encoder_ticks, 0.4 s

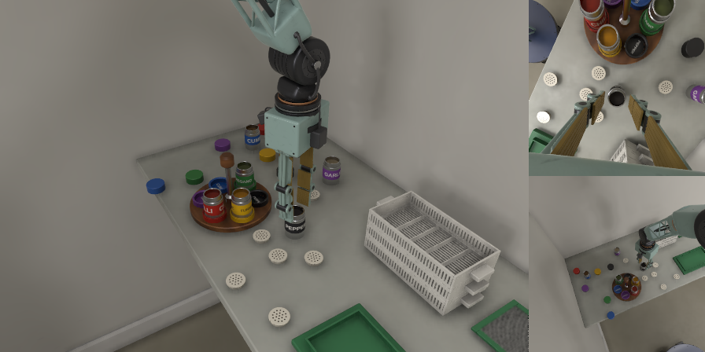R joints -4 48 99 0 34 70, 837 52 92, 0 0 -100, 92 39 0, 60. Torso joints 166. Camera 405 -578 694, 40 72 -57, 86 -50 -3
2007,2592,3170,2051,2432,2847,60,166

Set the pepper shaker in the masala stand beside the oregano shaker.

2007,2598,3172,2051,2422,2848,60,166
